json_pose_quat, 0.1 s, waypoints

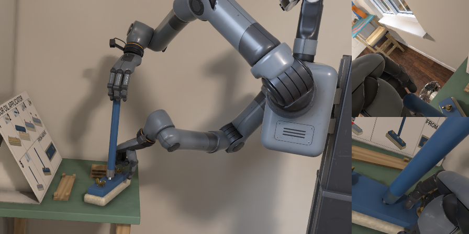R 554 19 65, 4 1 -100, 97 -25 3, 22, tips 17 20 123, 26 73 125, 6 44 75, -13 40 67. L 579 58 328, 2 0 -100, 6 -100 0, 33, tips 17 -22 123, 26 -71 125, 6 -71 125, -15 -71 121. Base. Camera 93 1247 527, 23 -95 -19, -96 -26 11
{"right": {"position": [0.554, 0.019, 0.065], "rotation": [0.008, 0.791, 0.611, 0.017], "gripper": 0.022, "thumb": [0.017, 0.020, 0.123], "index": [0.026, 0.073, 0.125], "middle": [0.006, 0.044, 0.075], "ring": [-0.013, 0.040, 0.067]}, "left": {"position": [0.579, 0.058, 0.328], "rotation": [0.001, 1.000, 0.030, 0.008], "gripper": 0.033, "thumb": [0.017, -0.022, 0.123], "index": [0.026, -0.071, 0.125], "middle": [0.006, -0.071, 0.125], "ring": [-0.015, -0.071, 0.121]}, "base": [0.000, 0.000, 0.000]}

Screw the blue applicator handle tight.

{"right": {"position": [0.552, 0.019, 0.052], "rotation": [0.000, 0.791, 0.612, 0.000], "gripper": 0.021, "thumb": [0.016, 0.019, 0.123], "middle": [0.006, 0.044, 0.074], "ring": [-0.013, 0.041, 0.066]}, "left": {"position": [0.581, 0.056, 0.328], "rotation": [-0.006, 0.957, 0.289, 0.002]}}
